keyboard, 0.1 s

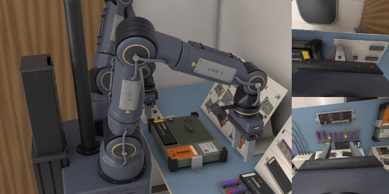R 254 602 849, 0 100 0, -25 0 97, 60. L -14 809 1431, 0 100 -1, -23 1 97, 26. Base. Camera 845, -1 45 89, 100 3 0

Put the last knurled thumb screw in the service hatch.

L> f1
